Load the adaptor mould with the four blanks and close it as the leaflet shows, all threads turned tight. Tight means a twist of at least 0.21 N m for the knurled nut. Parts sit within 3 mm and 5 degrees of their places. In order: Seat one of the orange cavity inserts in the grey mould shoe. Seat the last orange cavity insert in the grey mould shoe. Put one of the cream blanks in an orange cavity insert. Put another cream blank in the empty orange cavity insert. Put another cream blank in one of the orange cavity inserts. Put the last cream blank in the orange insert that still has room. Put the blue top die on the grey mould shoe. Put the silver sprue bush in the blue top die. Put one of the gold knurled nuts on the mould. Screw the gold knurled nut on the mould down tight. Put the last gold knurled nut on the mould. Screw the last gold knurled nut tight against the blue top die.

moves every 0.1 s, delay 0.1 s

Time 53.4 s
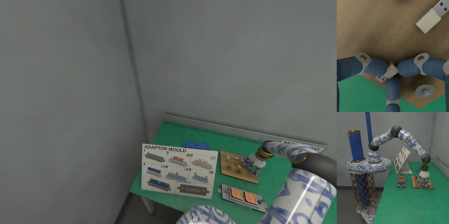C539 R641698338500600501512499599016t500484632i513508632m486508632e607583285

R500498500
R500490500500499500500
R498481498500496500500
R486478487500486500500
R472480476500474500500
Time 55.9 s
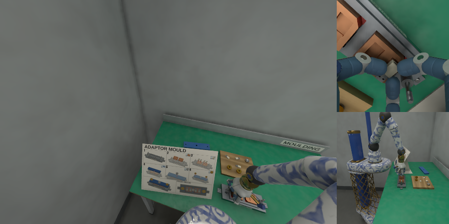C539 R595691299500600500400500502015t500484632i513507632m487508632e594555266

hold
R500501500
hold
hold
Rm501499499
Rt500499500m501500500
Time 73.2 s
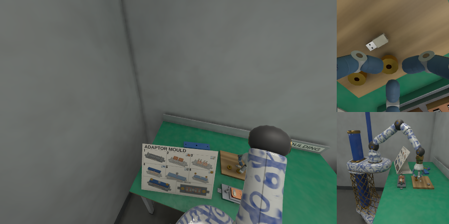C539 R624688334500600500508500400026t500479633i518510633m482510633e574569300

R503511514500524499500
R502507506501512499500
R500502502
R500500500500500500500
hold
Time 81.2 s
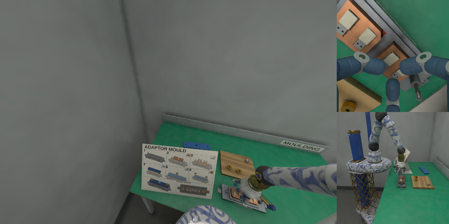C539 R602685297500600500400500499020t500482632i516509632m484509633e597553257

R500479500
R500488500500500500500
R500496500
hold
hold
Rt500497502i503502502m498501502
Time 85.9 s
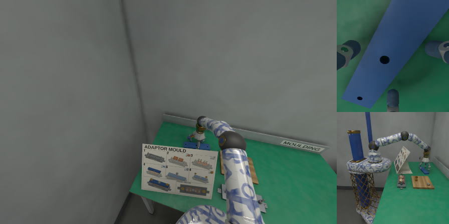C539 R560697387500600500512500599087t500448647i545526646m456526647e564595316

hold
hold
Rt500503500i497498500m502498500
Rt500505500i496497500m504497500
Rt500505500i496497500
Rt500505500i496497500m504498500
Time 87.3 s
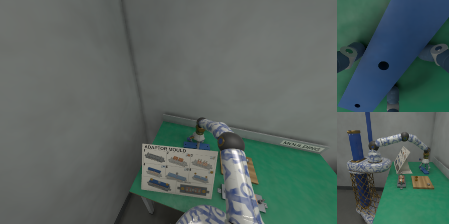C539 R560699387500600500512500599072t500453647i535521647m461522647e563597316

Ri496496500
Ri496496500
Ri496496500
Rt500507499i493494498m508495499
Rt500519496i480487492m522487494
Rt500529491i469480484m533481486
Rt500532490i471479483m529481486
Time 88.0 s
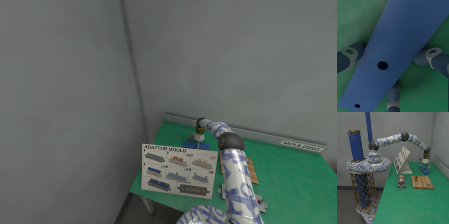C539 R560700387500600500512500599058t500455646i524519645m472520645e563597316

Rt500537488i479477487m519480489
Rt500534489i489477491m508480494
Ri484480488m514482491
hold
R501498499
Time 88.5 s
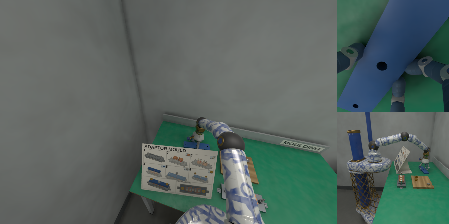C539 R560700387500600500512500599044t500455646i511518641m486518641e563597316

R502488499i487479489
R505478497
R521475487500501500500i490479490e517475487
R539478477500502500500
R552482470i490478490m510481491
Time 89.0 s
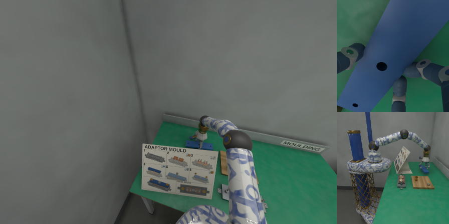C539 R566692384500600500513500599042t500455646i509518641m488518641e567591314

R555486467500502500500
R556489467499502500500
R556490467499503500500
R555489465i491477490m510480491
R553488462499503500500
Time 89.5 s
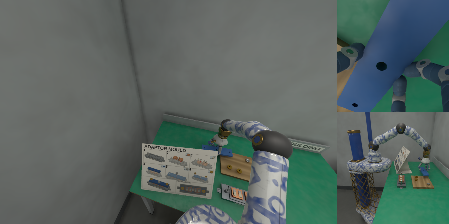C539 R594686367500600501517499599042t500455646i509518641m488518641e582578301

R545486455499503500500
R534484448499503500500
R518481442500503500500i492476490m509479491
R505480439e500464458
R494480438499502500500
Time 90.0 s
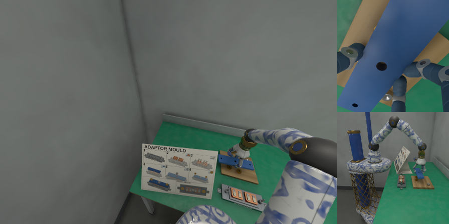C539 R612679340500600501522499598042t500455646i509518641m488518641e591564284

R488480438498503500500
R485480438498503500500
R484482439499502500500
R484486439499502501500
R485493441499502501500i493475490m508479491
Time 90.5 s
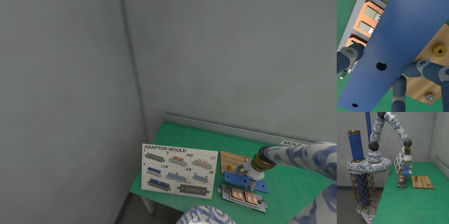C539 R605670308501600501526499597042t500454646i509518641m488518641e582546262

R488507453
R491520468499501500500
R496524485i493476491m507480492
R498520495
R499511499
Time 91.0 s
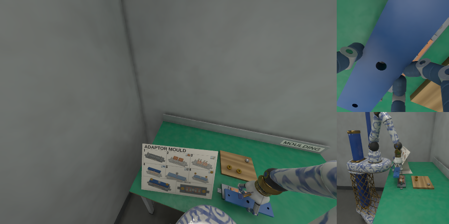C539 R601677290500600501528499596042t500454646i509517641m488517641e579542255

R499503500499501500500
Ri494475491m506479492
hold
R501498501
R506499508497499501500
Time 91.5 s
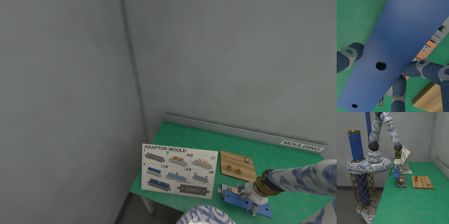C539 R601679290500600500529500596042t500454646i509517641m488517641e581544258

R511499516495498501500
R515499521
R516499521
R513501517i495475491m505479492
R508503511
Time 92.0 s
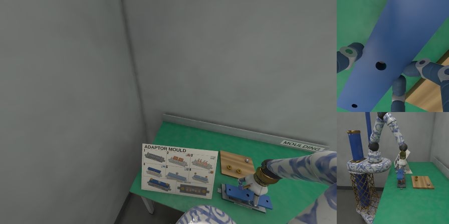C539 R607679299499600496527504596042t500454646i509517641m488517641e585547263

R503502505500500500500
hold
R500498500i496474491m505479493
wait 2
R500500500
R500502500
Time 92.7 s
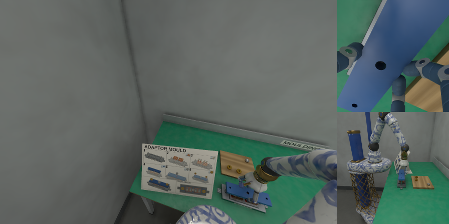C539 R608680301499600496527504596042t500453646i510517641m488516641e587549264

R500503500i497474492m504479493
R500503500
R500504500498500501500
R500504501497500501500
R500504501497500501500
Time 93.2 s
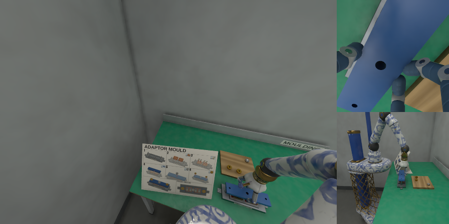C539 R609682301499600495527505596042t500453646i510516641m488516641e588551266

R500504500
R500504500i497474491m503479493
R500504500
R500504500
R499505499502500499500
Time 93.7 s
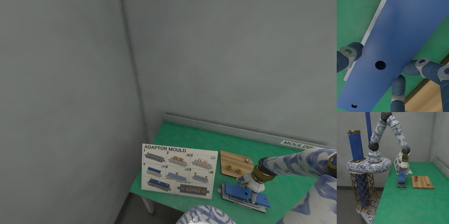C539 R609685301498600492527508596042t500453646i510516642m488516641e590553269

R499505498503500499500
R499504499
R500504499501500500500i498473491m502479493
R500504499
R500503499
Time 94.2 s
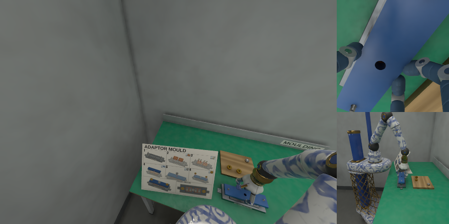C539 R608688301499600496527504596042t500453646i510516641m488516641e591554269

R500498500
hold
Ri499474492m502479494
hold
hold
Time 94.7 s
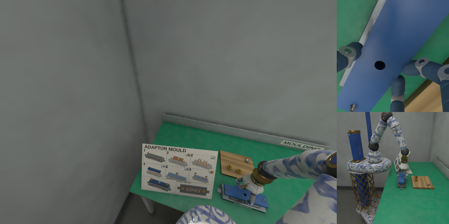C539 R608688301499600496527504596042t500452646i510516641m488516641e591554269

hold
R500500499i499475492m501478494
R499502499
R499503499
hold
R500498499
hold
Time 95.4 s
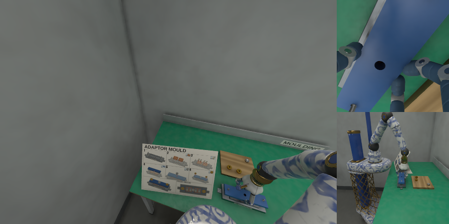C539 R608689301499600496527504596042t500452646i510516641m487516641e591554270

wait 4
R500500499t500521496i498487497m503490497
Rt500502500i500499500m500499500
Rt500499500i501500500m499500500
Rt500498500i502500500m498500500
Rt500498500i502500500m497500500
Rt500498500i503500500m497500500
Rt500493500i515505503m484505503
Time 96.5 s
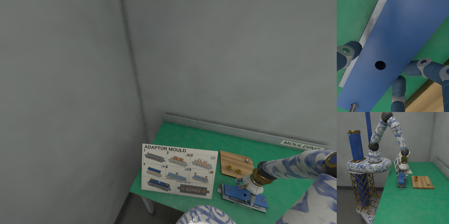C539 R609689301499600496527504596047t500450647i511518641m486518641e591554270

Ri527511504m474511504
Rt500497500i533508504m471508504
Rt500501500i519503502m484503502
Rt500504500i507499501m495499501
Rt500504500i499498500
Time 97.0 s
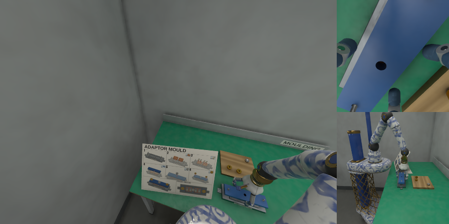C539 R608689301499600496527504596087t500444647i542526646m458526646e591554270

Rt500505500
Rt500505500m501499500
Rt500504500m500499500
R500496500t500504500i496497500m504497500
R500487500t500501500i491494500m509494500
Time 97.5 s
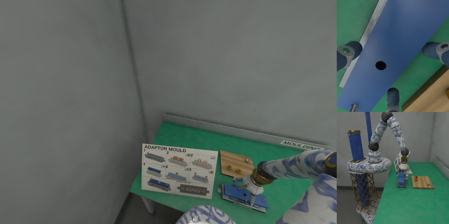C539 R608689301499600496527504596081t500451647i541524646m458524646e591554270

R503480504501501500500t500499500i490494500m510494500
R509477513503501499500t500499500i490494500m510494500
R517482525503502499500t500503500i498499500m502499500
R525491537502504499500t500514498i489494496m511494496
R531500544501505500500t500504500i497499500m503498500
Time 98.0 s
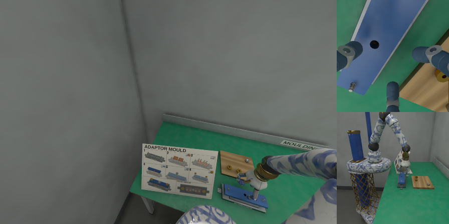C539 R612680306500600499529501596064t500451647i530517646m469518646e589551266

R533504546501505500500t500505500i498499501m503498501
R533505546501505500500t500507501i500500502m500500502
R533505546501505499500t500512500
R531506545501505499500t500507499i491494497m510494497
R530507543501505499500t500516495i478487490m522487490
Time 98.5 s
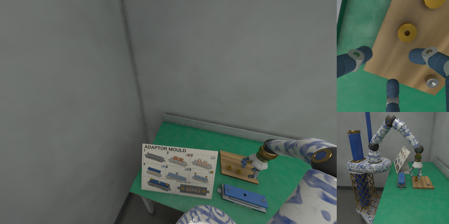C539 R629681329499600499538501593048t500465647i526515646m474515647e598565278

R528507539500504499500t500501500i500500501m500501500
R524508533500503499500t500499501i508505503m491505503
R517509524501502499500t500495503
R511511515501502499500
R506509508
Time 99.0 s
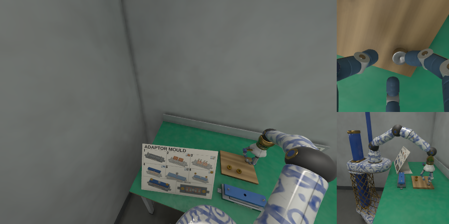C539 R642685348500600499544501590040t500470646i523514646m476514646e603583289

R502505503
hold
hold
R500507500
R500514500
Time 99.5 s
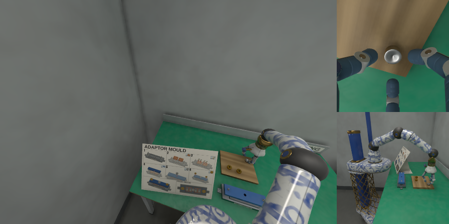C539 R644688350500600500545500589044t500470647i526515646m474515647e604586291

R500516500
R499513500
R499507500
hold
hold
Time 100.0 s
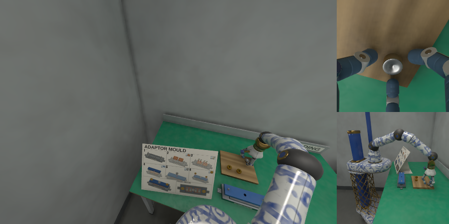C539 R643694350500600500545500589044t500470647i526515646m474515647e604590292

Rt500504499i498499500m502499500
Rt500506499i496498500m504498500
Rt500505500m504498500
Rt500504500i496498500m504498500
Rt500504500i497498500m504498500
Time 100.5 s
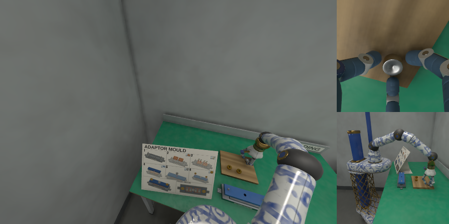C539 R643694350500600500545500589035t500476646i522513646m477513647e604590292

Rt500505500i497498500m504498500
Rt500504500i497498500m504498500
Rt500504500i496498500m504498500
Rt500500501i496498500m504497500
Rt500499500i496498500m500499500
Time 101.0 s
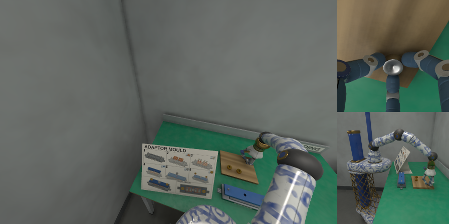C539 R643694350500600500545500589024t500481647i518510646m482511647e604590292

Rt500501499i500499500m501499499
R500500500t500506498i495497498m507496497
Rt500509496i491495495m511494494
Rt500509497m511494495
Ri491495495
Rm509494496
hold
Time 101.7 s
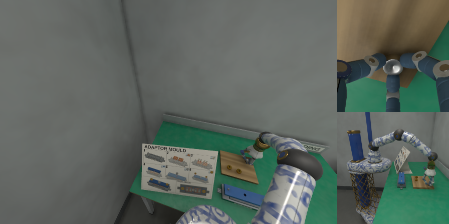C539 R643694350500600500545500589021t500482646i516509646m484510646e604590292

hold
R500487500
R498475497
R489470484500499500500
R480472469500497500500
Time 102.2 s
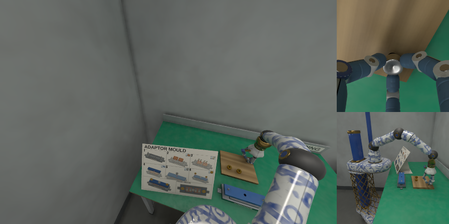C539 R643689350500600500545500589021t500482647i516510646m483510646e603586291

R471477455500496501500t500508496i491495496m511494495e490450467
R465483447500495501500t500509496i490494495m512493494
R463488444499494501500t500510495i488493494m513492493
R462489444499494501500t500511495m514491493
R463490444499495501500
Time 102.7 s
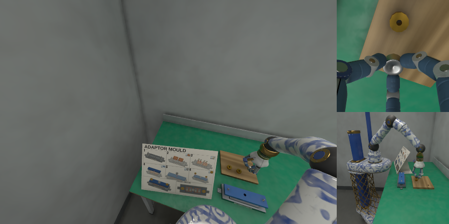C539 R628679327501600501538499593021t500482646i516510646m484510646e596562275

R464491445499495501500
R467494451499495501500
R472497459
R481502472499498501500
R488507483
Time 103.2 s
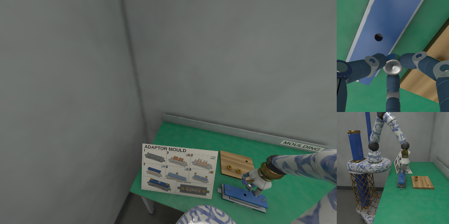C539 R611675302500600501530499595021t500482646i516510646m484510646e585547261

R495506492
hold
hold
hold
R500500500t500513493i484491491m517490490
R500502500t500522487i474485482m527484481
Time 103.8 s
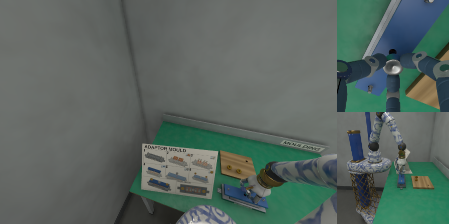C539 R608677297500600500529500596021t500482646i516510646m484510646e584546260

R500504499t500527483i468481475m534480473
R500506499t500527483
R500506499i468481475
R500505500
R500505500
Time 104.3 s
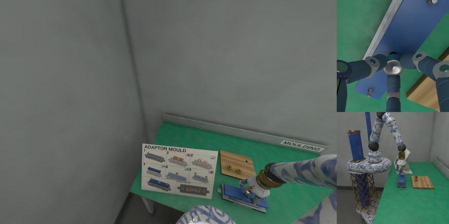C539 R608679296500600500529500596019t500484645i515510645m485510646e585547261

R500506500
R500506500
R500505500
R500506500
R500508500
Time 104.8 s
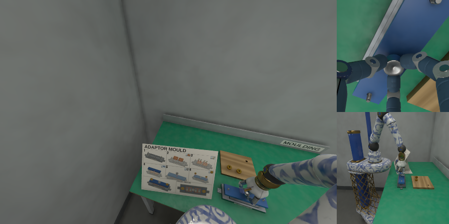C539 R608682297500600500529500596019t500484645i515510645m485510646e587548263

R500509500
R500510500
R500511500
R500512500
R500513500
